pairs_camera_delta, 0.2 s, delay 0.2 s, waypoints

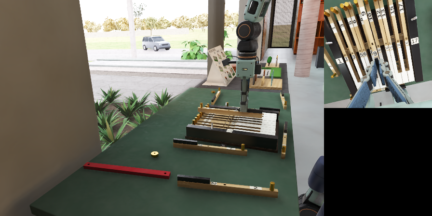R 318 -7 930, 5 94 32, 43 -31 85, 9. Base. Camera 405, -5 -94 -32

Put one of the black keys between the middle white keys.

position x=+1 y=+9 z=+3 rotation rx=+0.2 ry=+0.4 rz=+0.4 grip=-8 | base forward=+0 left=+0 turn_left=+0.0
